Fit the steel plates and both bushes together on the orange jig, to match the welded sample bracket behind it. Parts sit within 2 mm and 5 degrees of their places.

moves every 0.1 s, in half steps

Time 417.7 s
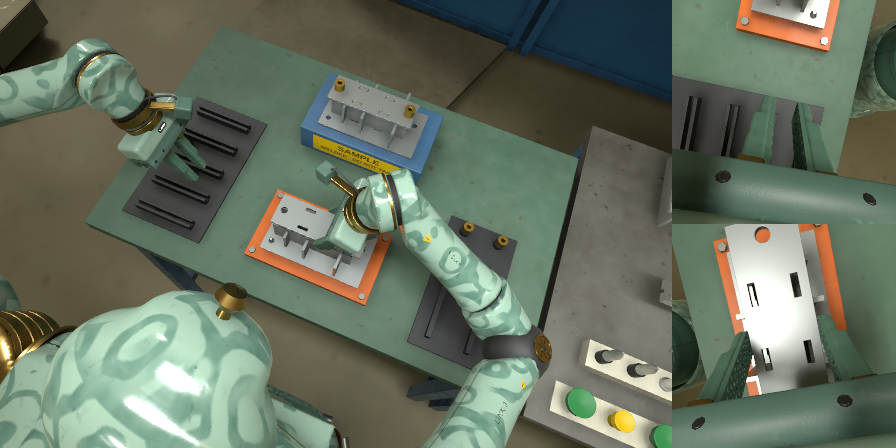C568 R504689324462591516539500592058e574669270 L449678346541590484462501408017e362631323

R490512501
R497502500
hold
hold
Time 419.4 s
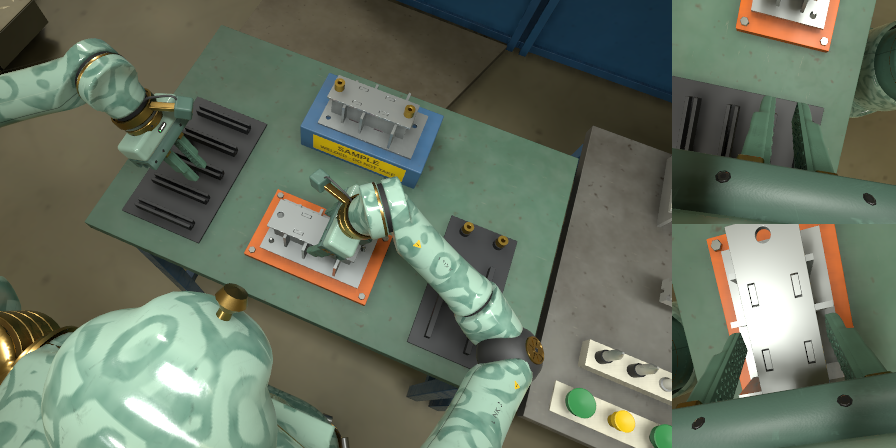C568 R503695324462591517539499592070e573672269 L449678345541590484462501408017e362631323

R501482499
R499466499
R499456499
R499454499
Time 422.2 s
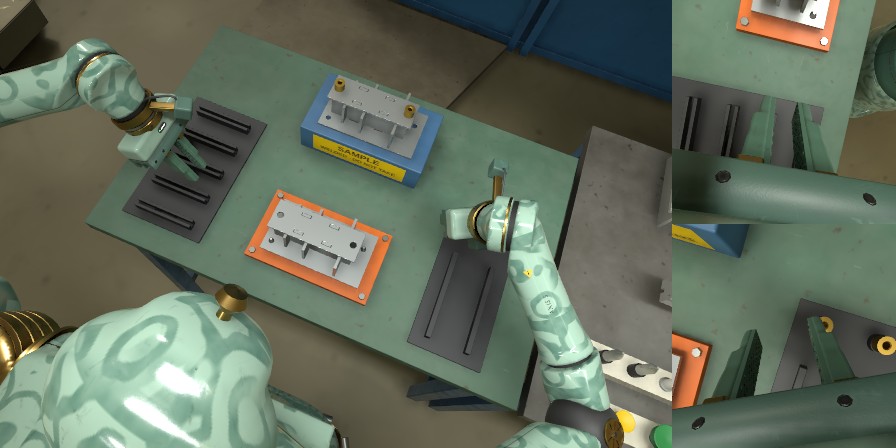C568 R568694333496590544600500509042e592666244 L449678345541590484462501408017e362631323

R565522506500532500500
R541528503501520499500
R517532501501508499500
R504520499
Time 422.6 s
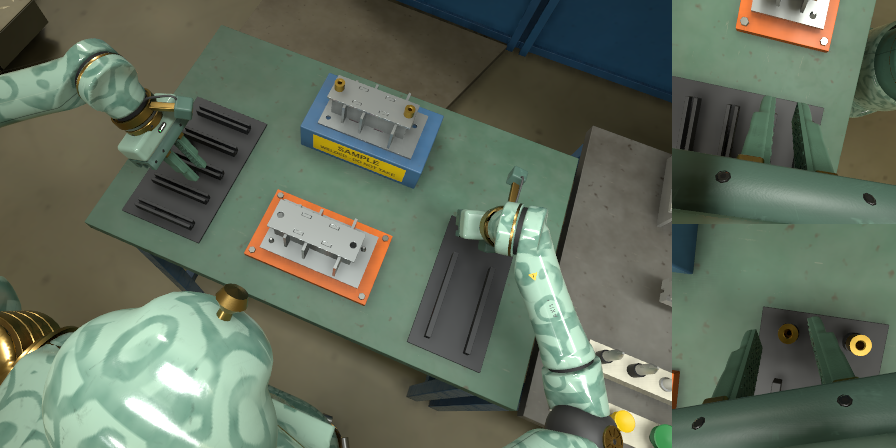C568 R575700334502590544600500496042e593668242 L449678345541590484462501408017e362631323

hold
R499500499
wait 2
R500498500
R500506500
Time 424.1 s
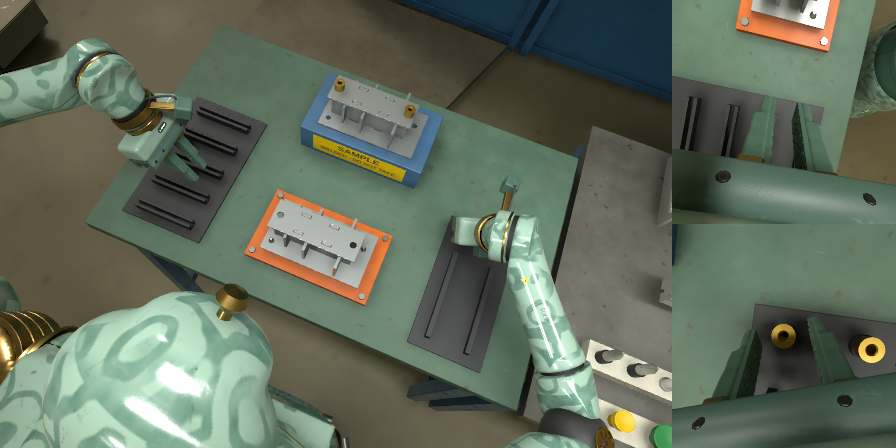C568 R576707334502590544600500496040e592671241 L449678345541590484462501408017e362631323

R499498499500500500460
hold
R501484499
R501460499
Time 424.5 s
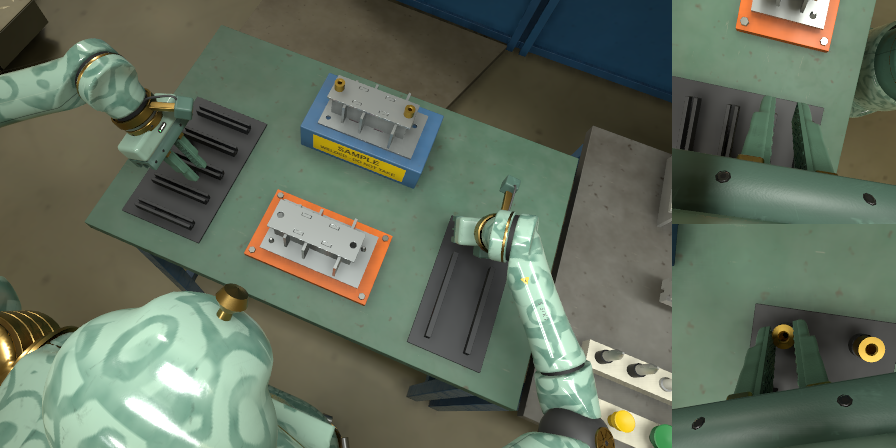C568 R576706334502590544600500496018e592671241 L449678345541590484462501408017e362631323

R494436500
R484420501
R462426500e506456524
R431450498e500464530
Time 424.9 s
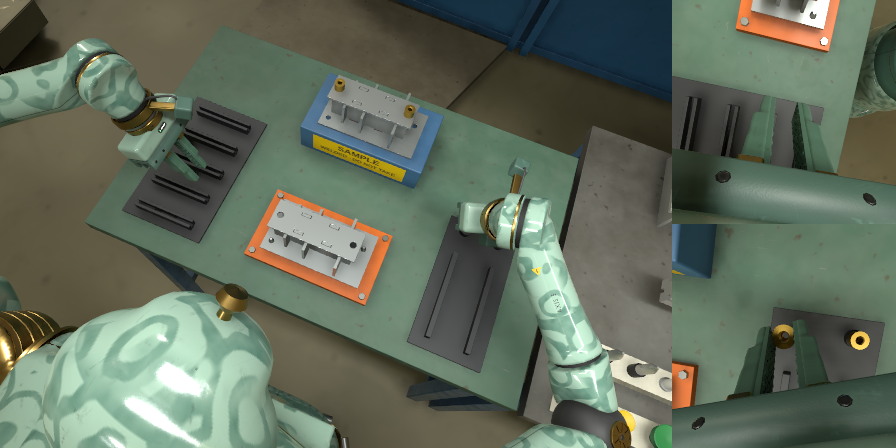C568 R571691334502590544600500496018e593663244 L449678345541590484462501408017e362631323

R408470497e494470538
R398484498e488474543
R397490499e482474549
R395490498e479466554
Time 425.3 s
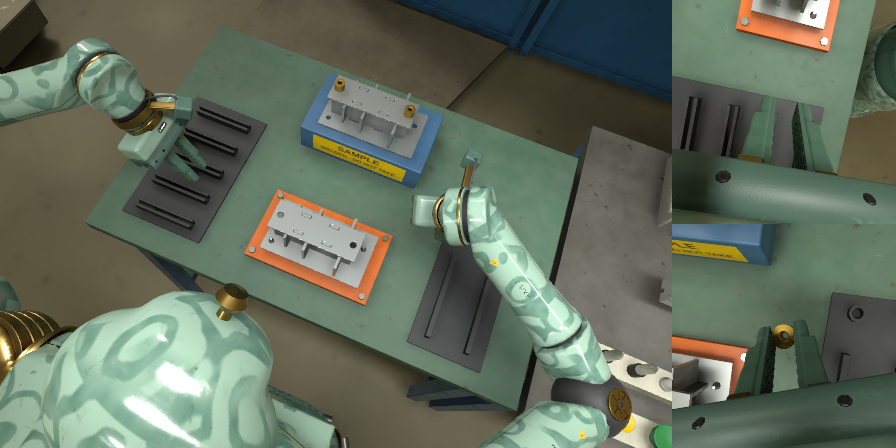C568 R550687333503590544600499495018e591657254 L449678345541590484462501408017e362631323

R397490496e475462555
R397492496e467462559
R395492498e459464562
R395492498e452462563
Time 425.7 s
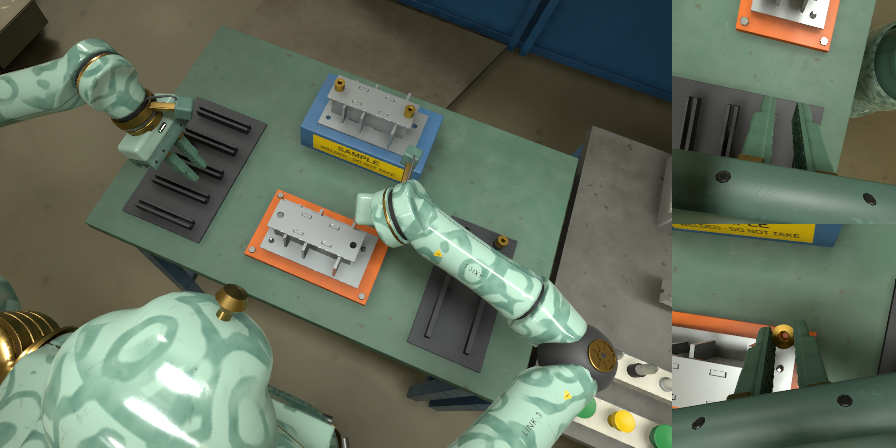C568 R527685333503590544600499495018e584648267 L449678345541590484462501408017e362631323

R397490496e446456563
R397490496e439462561
R398490498501498501500e432464556
R398492498e425466552
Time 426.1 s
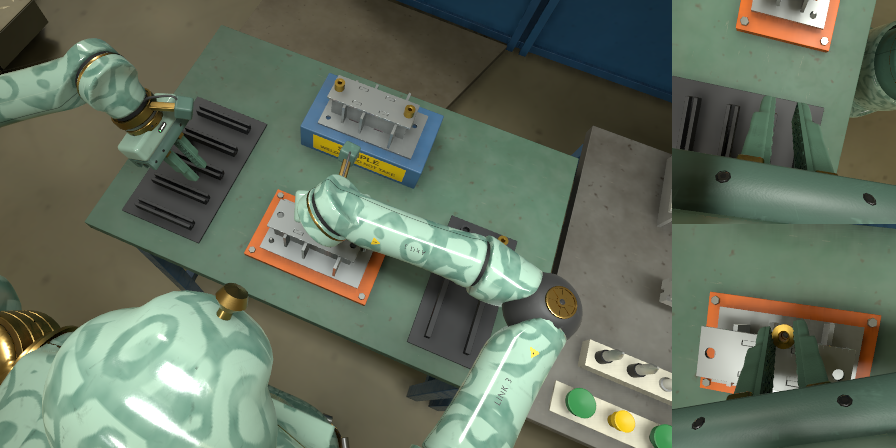C568 R505683333503590544600499496018e570639281 L449678346541590484462501408017e362631323

R402496497e423470546
R410500496e426474537
R435510497e445490526
R465522497
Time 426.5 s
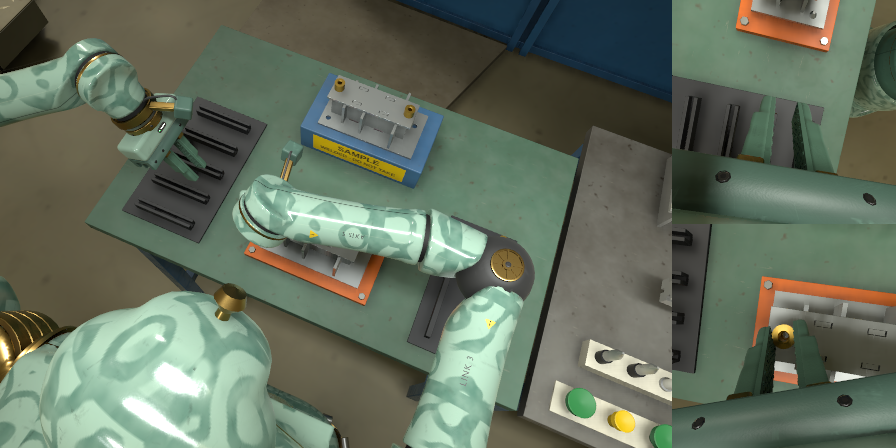C568 R486684332503590544600499496018e554634289 L449678345541590484462501408017e362631323

R489522499
R497512500
R499502499
hold
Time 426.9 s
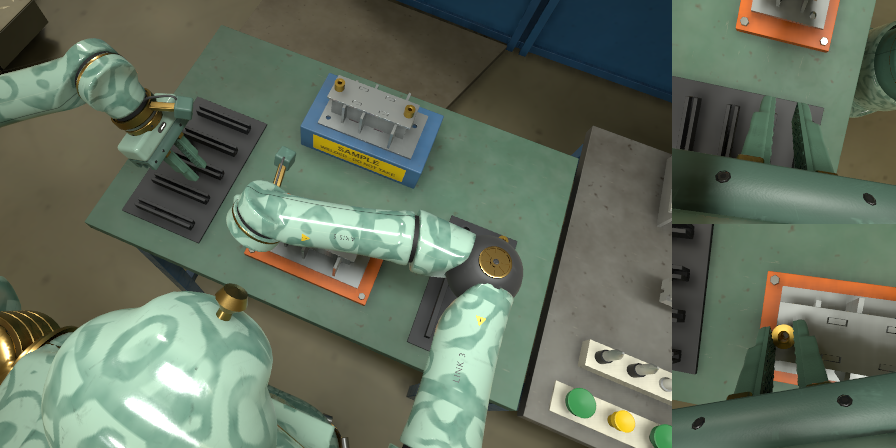C568 R484687332502590544600500496018e553636290 L449678345541590484462501408017e362631323

hold
R503502500
R504508499499500499500
R503510500
R501512499
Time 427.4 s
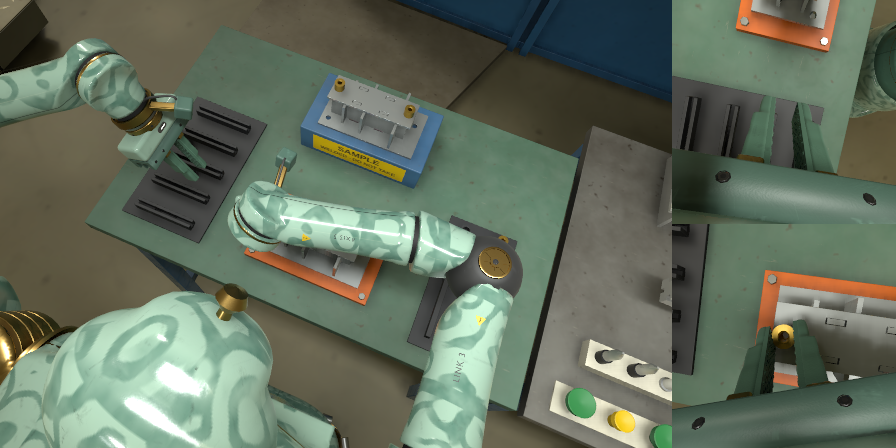C568 R485689332503590544600499496018e553637290 L449678345541590484462501408017e362631323

R500512497
R500512497e500498500
hold
hold
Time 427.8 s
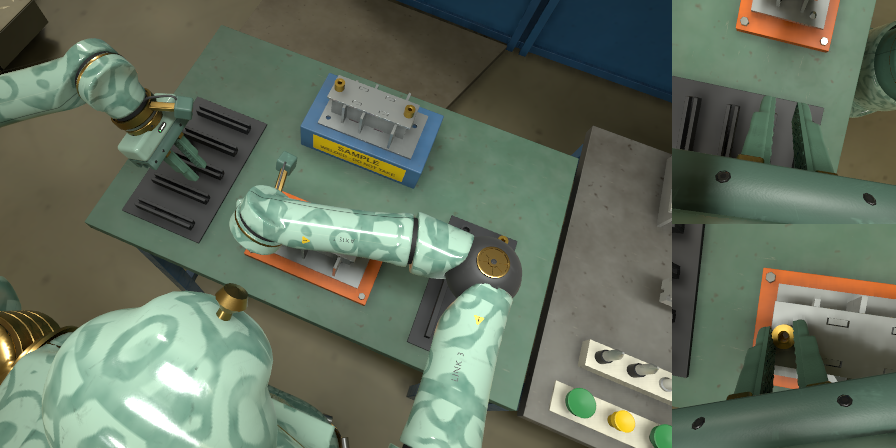C568 R485691332503590544600499496018e553637290 L449678345541590484462501408017e362631323

R500500500
R500500500500500500516
hold
hold
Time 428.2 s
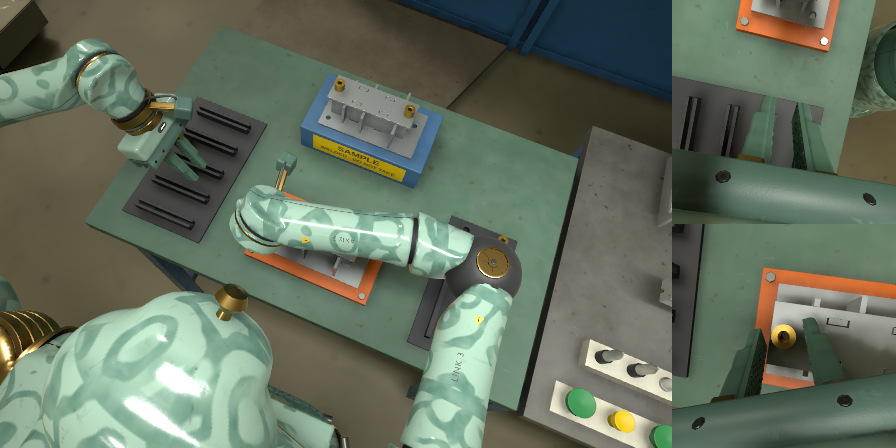C568 R485691332503590544600499496034e553637290 L449678345541590484462501408017e362631323

hold
R501490499
R501466499
R514450498500502500500
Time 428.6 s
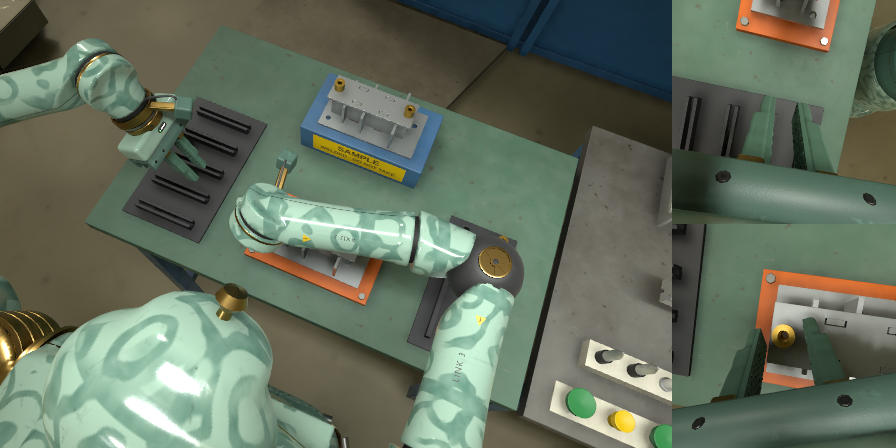C568 R485688332503590544600499496034e553635290 L449678345541590484462501408017e362631323

R553462495500504500500
R589484494500504500503
R609500495500506500500
R612508496500506500500
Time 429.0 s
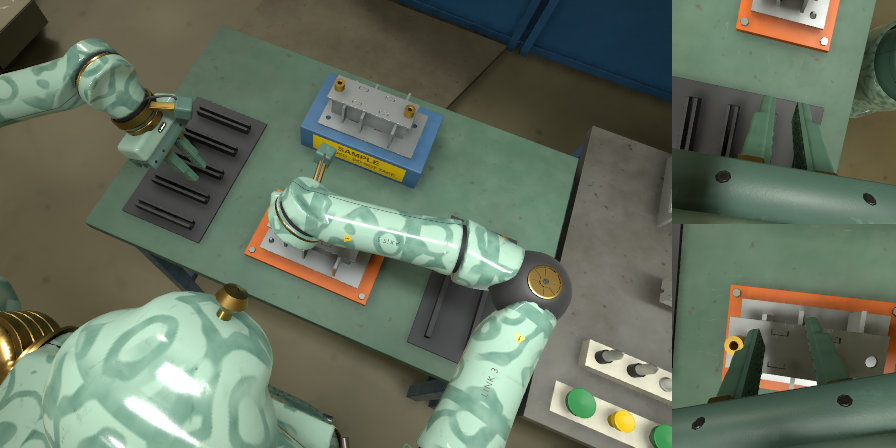C568 R502684332504590544600499493037e567633282 L450678345541590484462501408017e362631323

R611510494500506500500
R609510493499506499500
R609510493499506499500
R611510494500506500503
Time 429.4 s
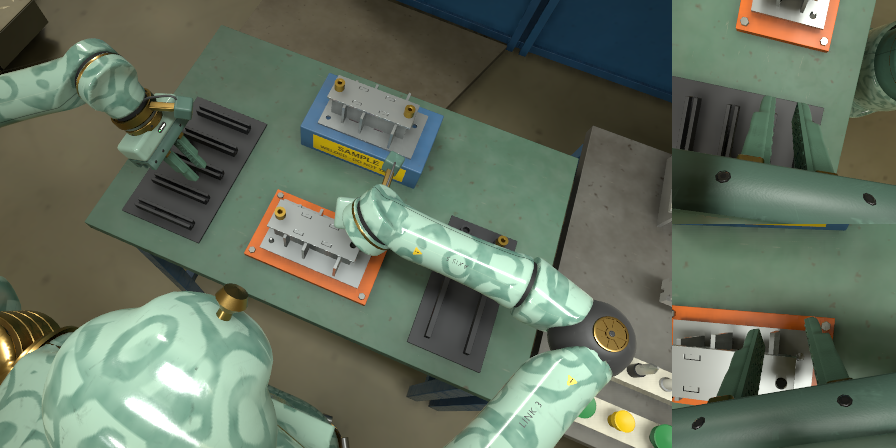C568 R526686330506590543599499488037e584635267 L449678345541590484462501408017e362631323

R611510494500506500500
R611510494500508500500
R609510493500508500500
R611510494501506499500
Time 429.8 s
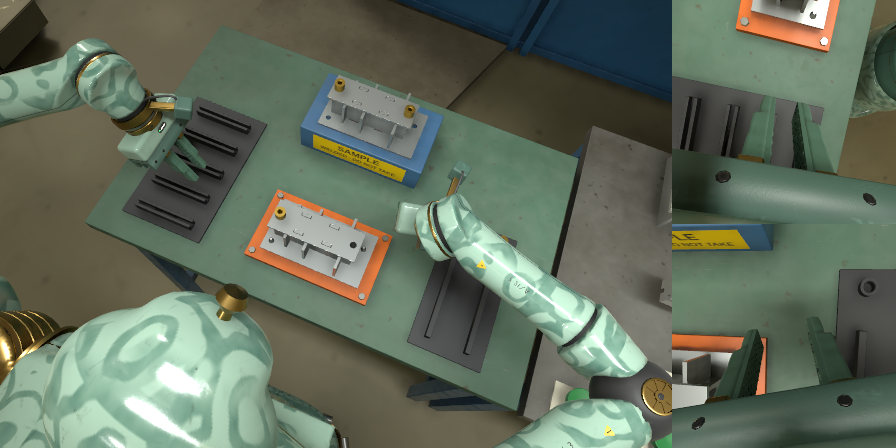C568 R551688329507590543599500483040e595638251 L449678345541590484462501408017e362631323

R608510494501506499500
R611510494499506499500
R609510493499506499500
R607514492500506500503
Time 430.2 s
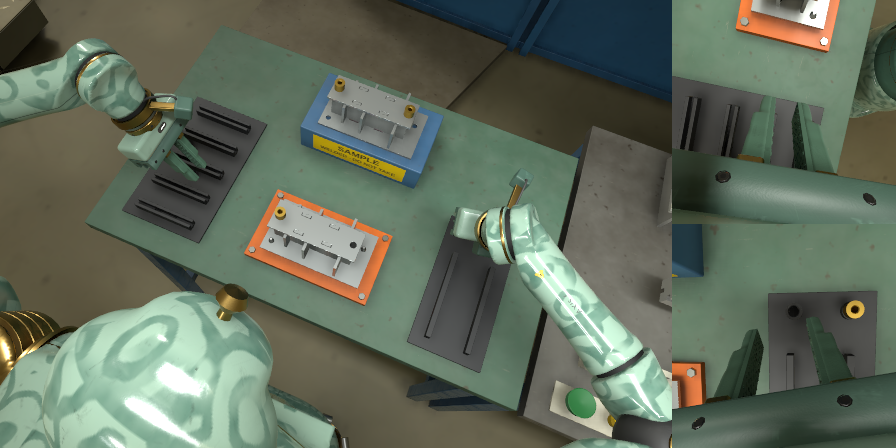C568 R575691328509590543598500480040e600640239 L449678345541590484462501408017e362631323

R597524493500506500500
R575532497501504499500
R543536496
R514532498
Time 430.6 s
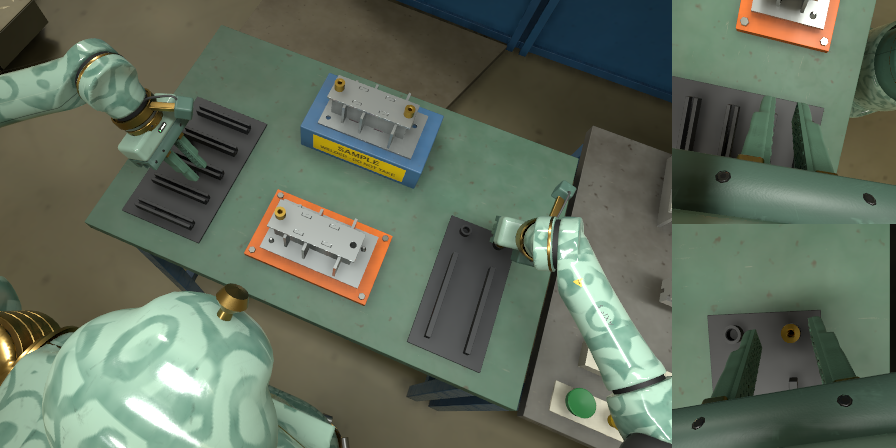C568 R591698327510590543597500477043e601643233 L450678345541590484462501408017e362631323

R501518499500502500500
hold
hold
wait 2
R499498501
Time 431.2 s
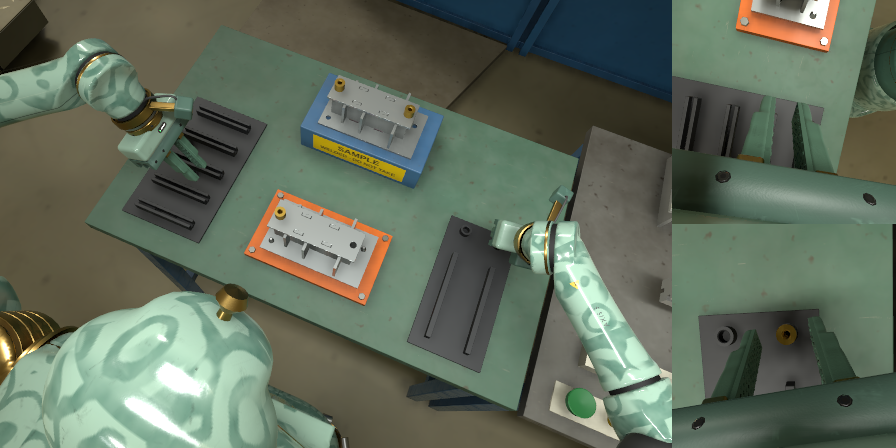C568 R592700327510590542597500476043e601644233 L449678345541590484462501408017e362631323

hold
hold
R500514497e500498500
R499530496
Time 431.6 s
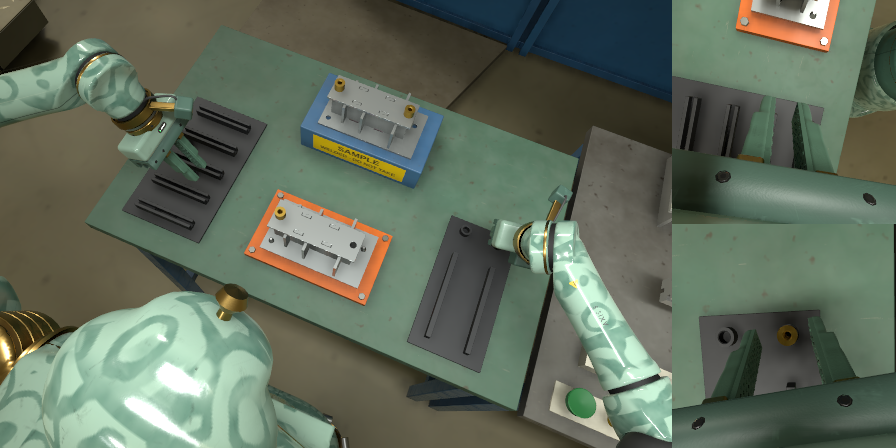C568 R592701327511590542597500476043e601644233 L449678345541590484462501408017e362631323

R500532497
R500526497
R500514497
hold
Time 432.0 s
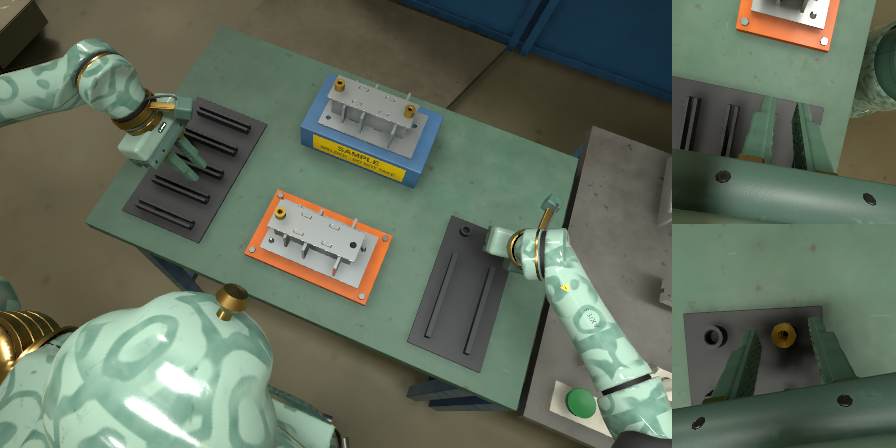C568 R592707327510590542597500476043e600646233 L449678345541590484462501408017e362631323

R500498500
R500498500500500500460
R500498500500500500460
R499498499500500500460
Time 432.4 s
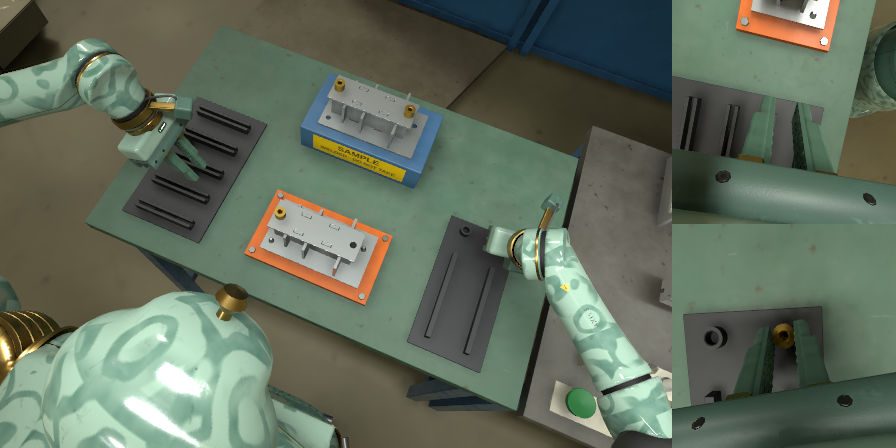C568 R592707327511590542597500476019e600646233 L449678345541590484462501408017e362631323

hold
R500494500
R500470500
R499442499
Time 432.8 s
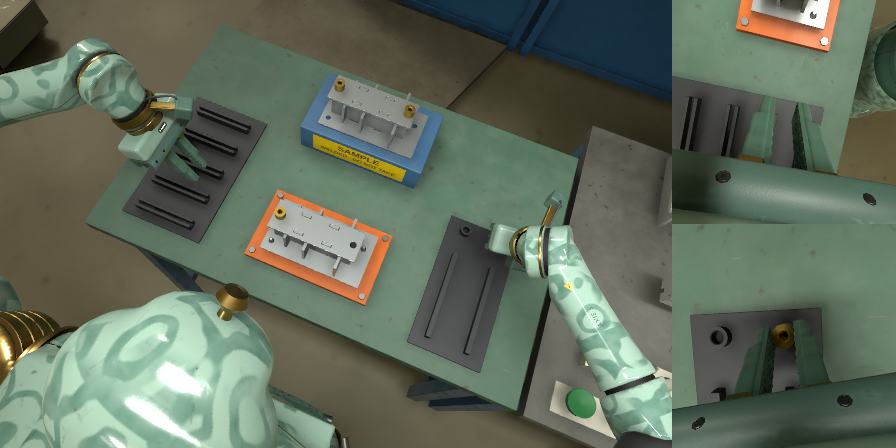C568 R592703327510590542597500476019e601645233 L450678345541590484462501408017e362631323

R490420498
R475412496
R442434493
R411460491
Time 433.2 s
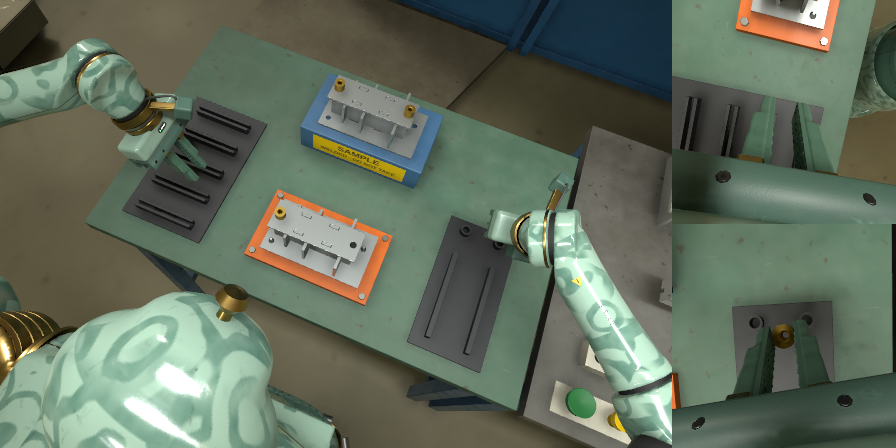C568 R583687326511590543597500476019e601639233 L449678345541590484462501408017e362631323

R393476489
R389486488
R390492486500500500500e483484550
R390492486
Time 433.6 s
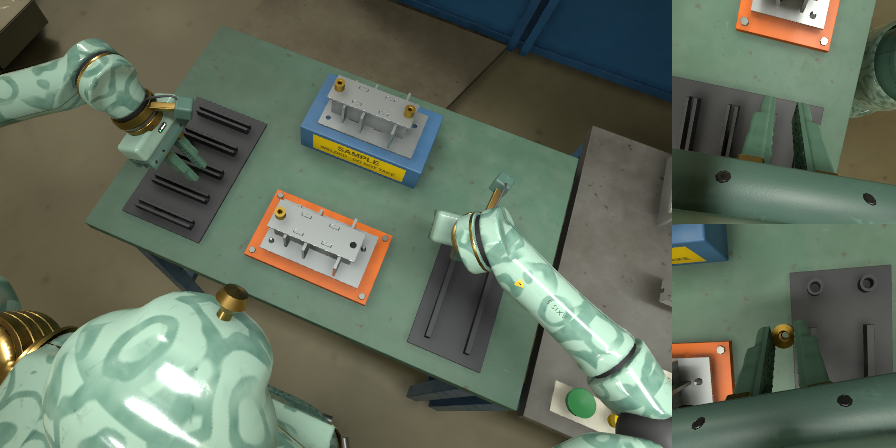C568 R559684323512590543597499476019e598636242 L449678345541590484462501408017e362631323

R389490488
R389488488
R389490488
R390492486
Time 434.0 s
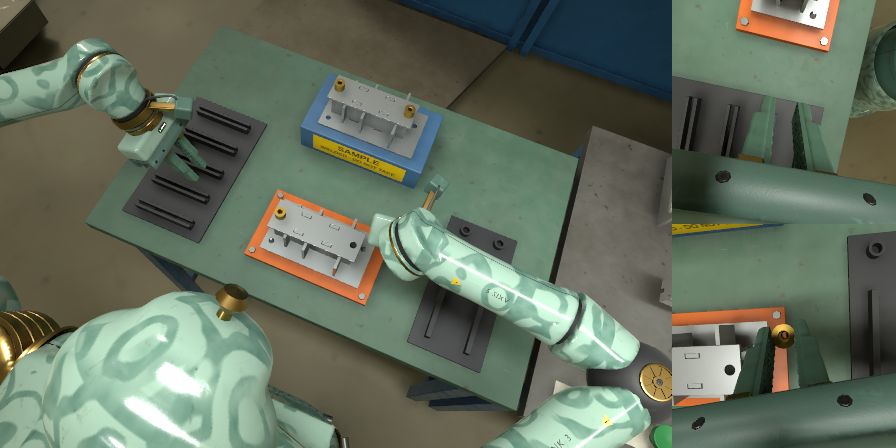C568 R534682320512590542597499476019e591633257 L449678345541590484462501408017e362631323

R397494488
R410500490
R441516491
R475528496
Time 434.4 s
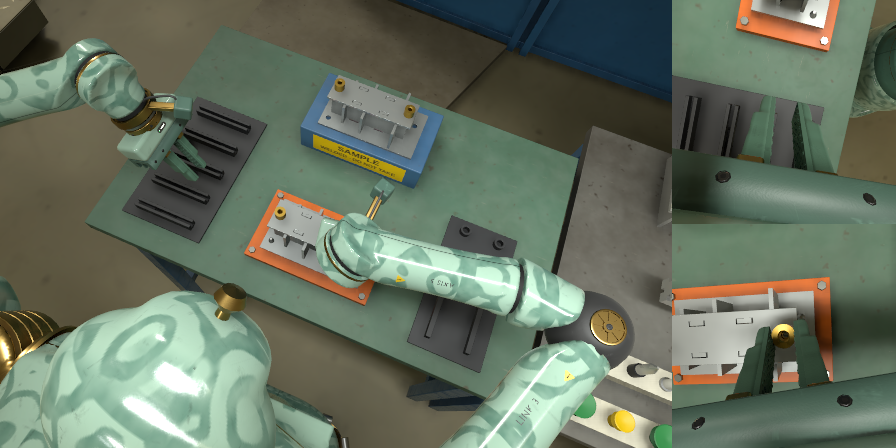C568 R518684319512590542597499476019e580632271 L449678345541590484462501408017e362631323

R493520498
hold
hold
hold
hold
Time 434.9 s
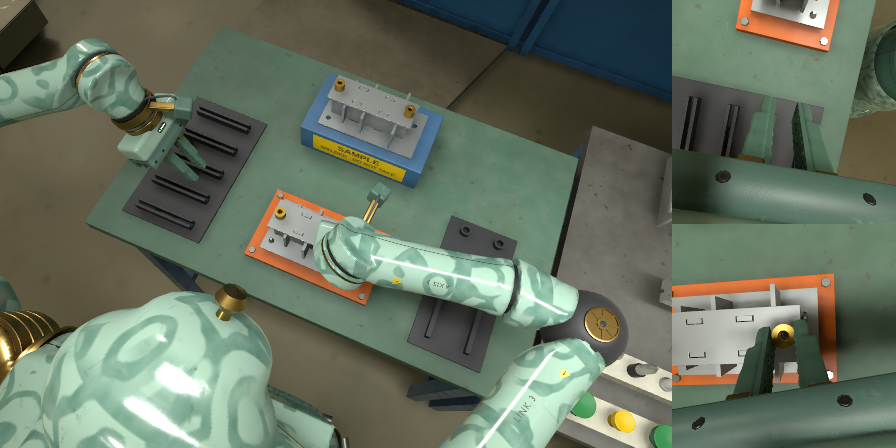C568 R518686319511590542597499476019e580634272 L449678345541590484462501408017e362631323

hold
hold
R501500499
hold
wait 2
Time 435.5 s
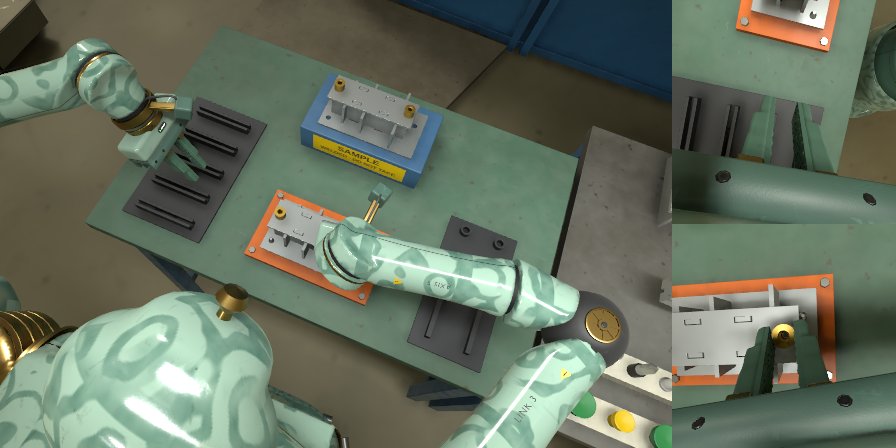C568 R518686319511590542597499476019e580634272 L449678345541590484462501408017e362631323

R499508499
R497516497
R497516497
R499512499
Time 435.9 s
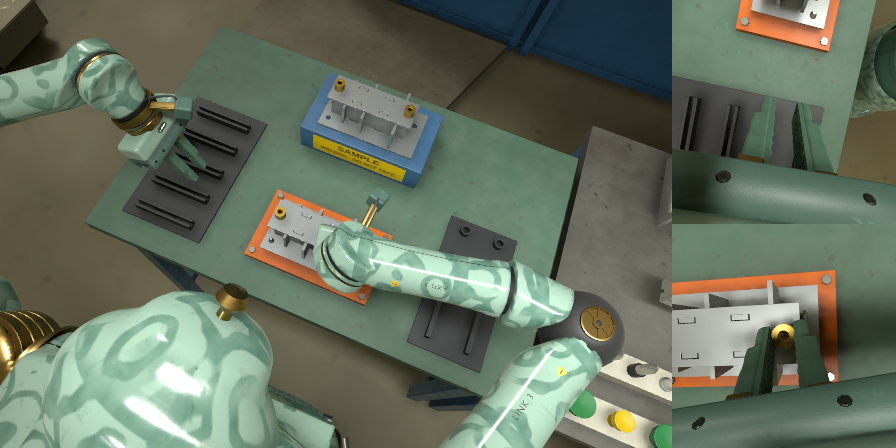C568 R518689318511590542597499476019e580636272 L449678345541590484462501408017e362631323

R501512499
R501512499
R499506499
R499502499
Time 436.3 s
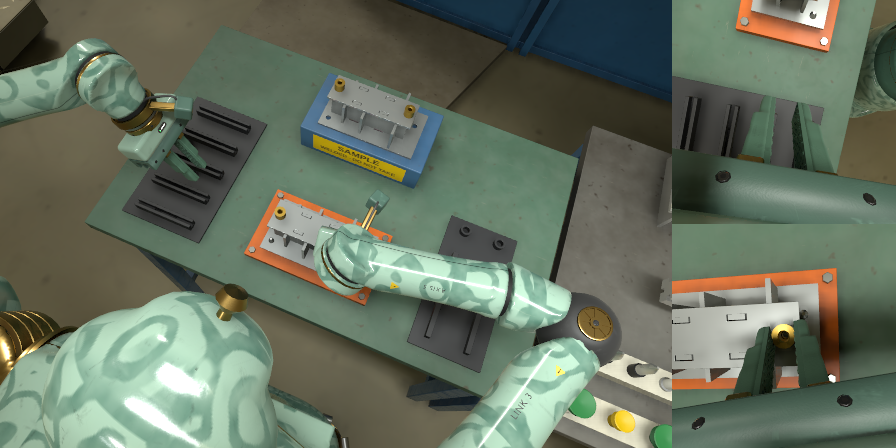C568 R518691318511590543597499476019e580637272 L449678345541590484462501408017e362631323

hold
hold
R501502499499502501516
hold
R500498500500500500500
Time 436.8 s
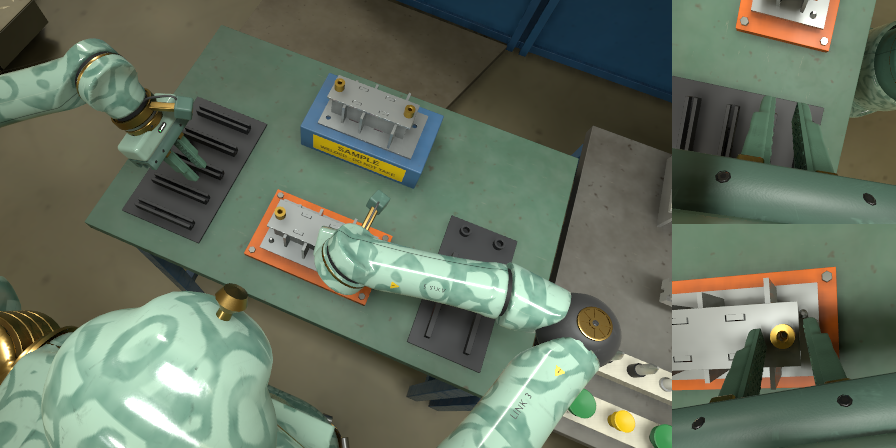C568 R518692318511590542597500475035e580637272 L449678345541590484462501408017e362631323

R499498499
R499486499
R500462500
R517446495
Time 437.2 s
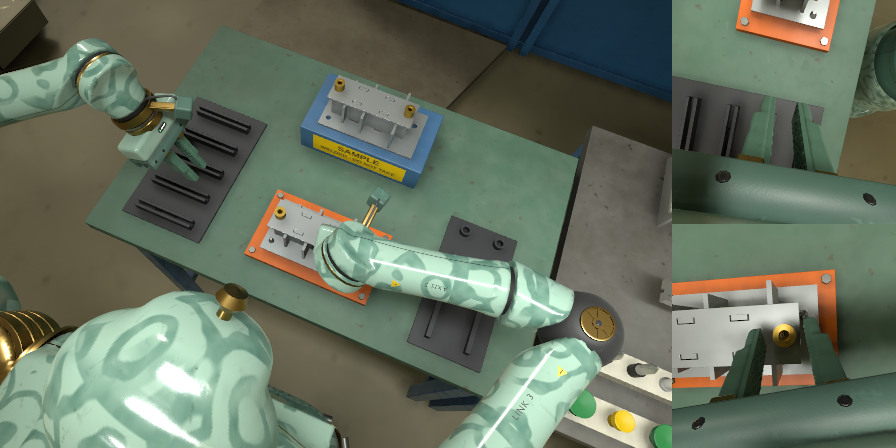C568 R518688318511590542597499475035e580635272 L449678345541590484462501408017e362631323

R547446487
R573454482
R589462482
R590470480
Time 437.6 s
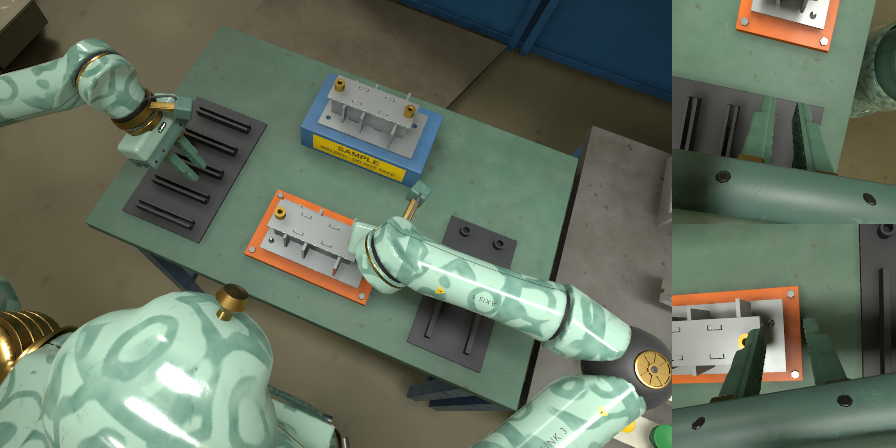C568 R532677315511590542597500475035e590630258 L449678345541590484462501408017e362631323

R582474480
R569478484
R547484490
R527492494
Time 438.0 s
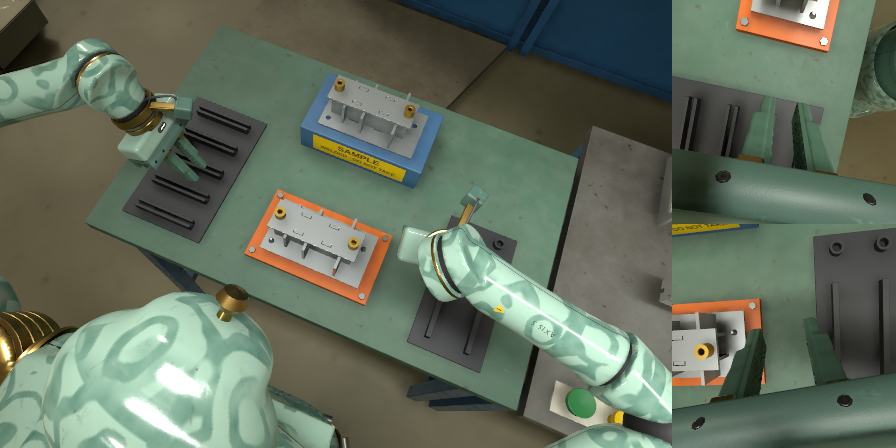C568 R547673312511590542597500476035e597630244 L449678345541590484462501408017e362631323

hold
R501498499
hold
hold
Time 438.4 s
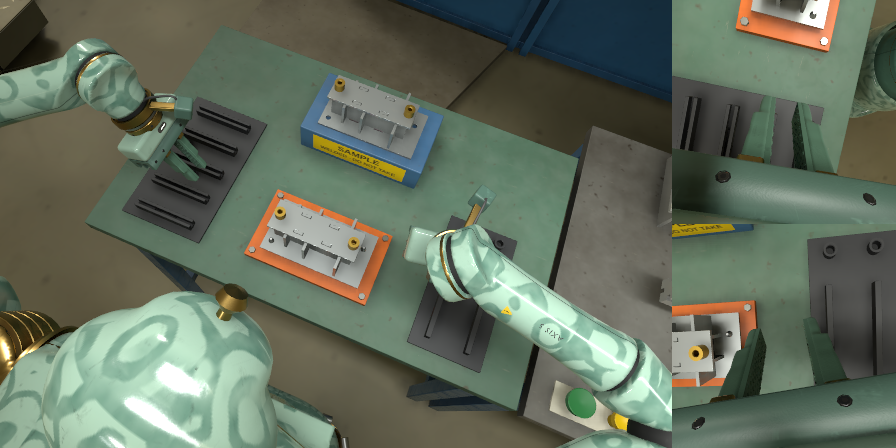C568 R549672311511590542597500475035e598630242 L449678345541590484462501408017e362631323

hold
hold
hold
hold
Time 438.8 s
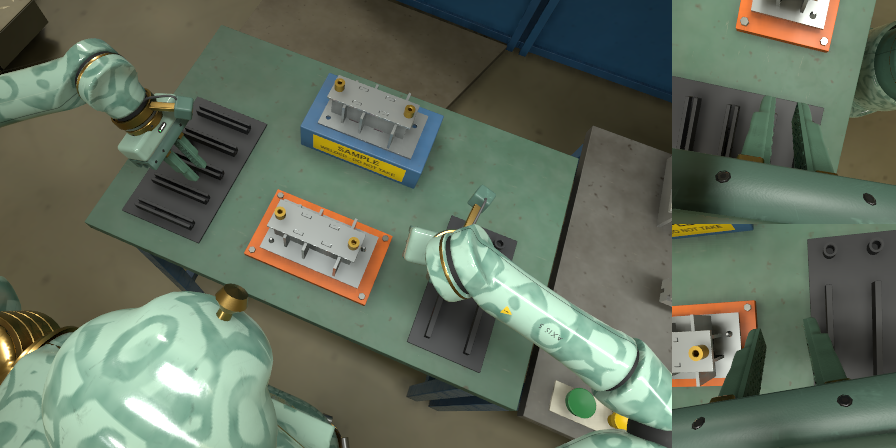C568 R549672311511590542597500475035e598630242 L449678345541590484462501408017e362631323

hold
hold
hold
hold
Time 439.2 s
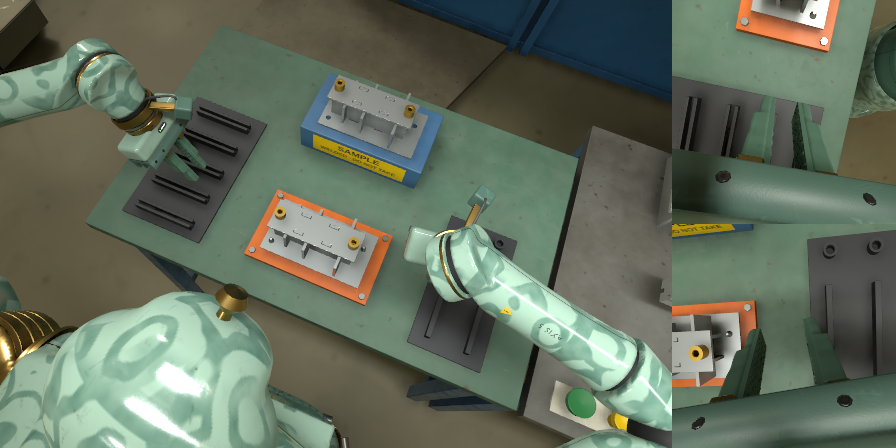C568 R549672311511590542597500475035e598630242 L449678345541590484462501408017e362631323

done
